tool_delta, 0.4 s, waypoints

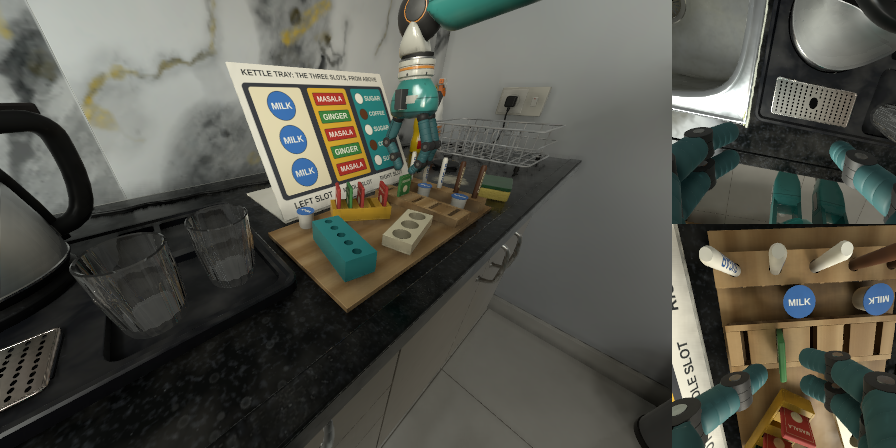R 147 124 460, 5 100 -6, 63 -7 -77, 24, tips 0 -21 145, 12 20 147, -12 20 147. L -349 -5 20, 0 100 1, 66 -1 75, 70, tips 0 44 146, 12 -42 147, -12 -42 147. Base. Head -38 30. Camera 214, 0 50 87, 100 0 0

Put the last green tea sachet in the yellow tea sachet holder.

R499499519500500500487t500506500i500493500m500493500 L500500500500500500501t500500500i500500500m500500500 B500500500 E500500
